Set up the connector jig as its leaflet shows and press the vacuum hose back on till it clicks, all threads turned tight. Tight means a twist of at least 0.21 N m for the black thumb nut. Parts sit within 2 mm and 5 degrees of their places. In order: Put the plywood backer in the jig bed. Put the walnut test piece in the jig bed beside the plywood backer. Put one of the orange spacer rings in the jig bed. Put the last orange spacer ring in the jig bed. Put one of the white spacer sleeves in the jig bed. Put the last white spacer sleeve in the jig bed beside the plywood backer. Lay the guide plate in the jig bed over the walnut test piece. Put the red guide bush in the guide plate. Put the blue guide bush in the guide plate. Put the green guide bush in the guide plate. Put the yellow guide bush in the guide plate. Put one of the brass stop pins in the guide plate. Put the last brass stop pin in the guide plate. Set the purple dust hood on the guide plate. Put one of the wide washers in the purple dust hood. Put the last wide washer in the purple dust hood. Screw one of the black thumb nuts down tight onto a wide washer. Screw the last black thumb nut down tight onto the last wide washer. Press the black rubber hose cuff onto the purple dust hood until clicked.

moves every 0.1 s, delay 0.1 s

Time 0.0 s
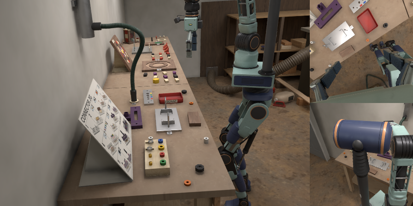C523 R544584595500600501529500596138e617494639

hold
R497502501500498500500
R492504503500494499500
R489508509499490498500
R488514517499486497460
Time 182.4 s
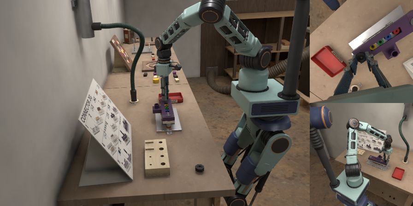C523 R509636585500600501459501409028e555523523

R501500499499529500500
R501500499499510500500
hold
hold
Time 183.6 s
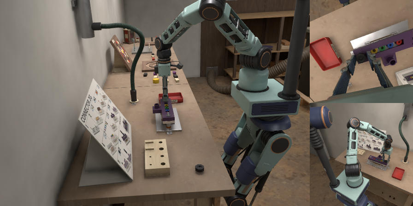C523 R509636584500600500506500400040e555521525

R500500501500449501500
R500500500500448500500
R500499500500448500500
R500499500500448500500e505491516
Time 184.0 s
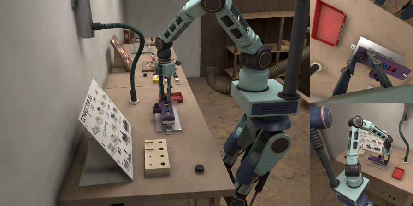C523 R509636584500600500575500434040e559515534

R500500501500449500500
R500500500500449500500
R499500501500448501500
R500500500500449501500
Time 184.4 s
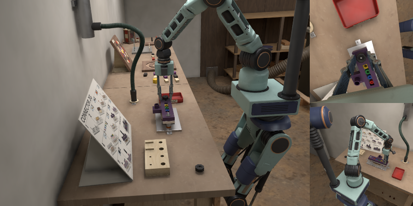C523 R509636585500600500600500506040e561511542

R500500500500448500500
R500500500500449500500
R499500501500449500500
R500500500500449500500
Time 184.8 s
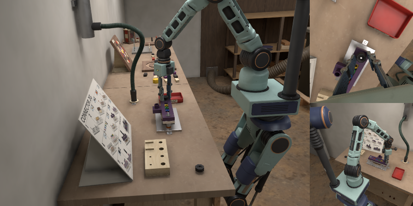C523 R509636585500600500566500575040e564508549

R500500500500449500500
R500500500500452500481e502498510
R499500500500472500500
R500500499500496500500
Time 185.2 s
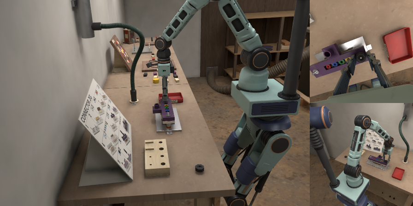C523 R509636585500600500501500600036e565506555

R501500500500522500500
R501500501500543500500
R501500501500552500500
R501500501500554500500
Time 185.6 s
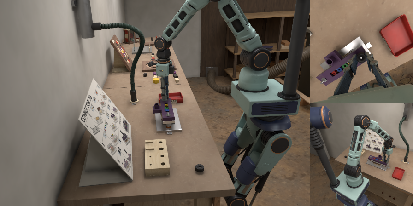C523 R509636585500600500540500592028e565507553

R501500501500553500490
R501500500500554500500e495506482
R501500500500554500500
R501500500500552500500
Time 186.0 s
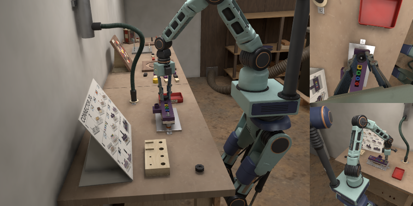C523 R509636585500600500594500534028e563509546

R501500500499552500500
R501500500499552500500e494510481
R501500500499553499500
R501500499499552499500
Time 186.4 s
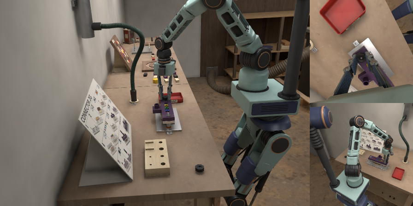C523 R509636585500600500590500457028e560512538

R501500499499553499500
R501500499499552499500
R501500499499552499500
R500500499499552499500e492517480
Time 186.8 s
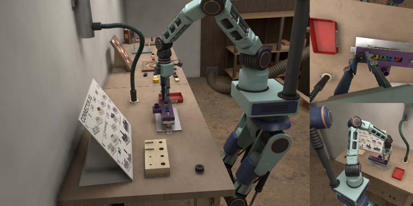C523 R509636585499600500532500405028e558517530

R500500499499552499500
R500500499499549499500
R500500499499531500500
R500500499499513500500
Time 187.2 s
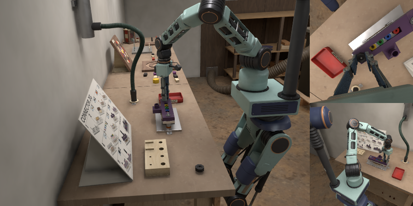C523 R509636584500600500462500407028e554524522

hold
hold
R500500499499503500512
hold
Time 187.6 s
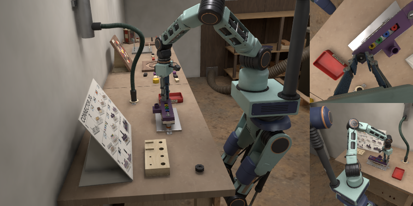C523 R509636585500600500458500409028e554525521

hold
hold
R500499501
R501496500
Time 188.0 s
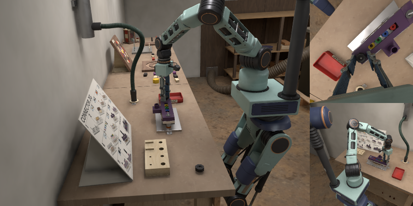C523 R509636584500600499456499410040e554525522

R501492500
R500486500
R500481498500498500500
R503482490500491500500
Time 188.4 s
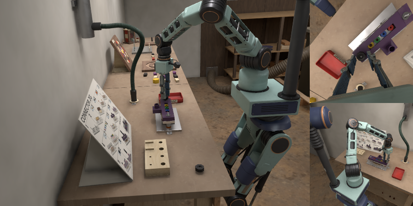C523 R509632584500600499457499410040e556523522

R505487480500483500505
R508491470501473500500e525486490
R510495462501466500500
R511498458500463500500
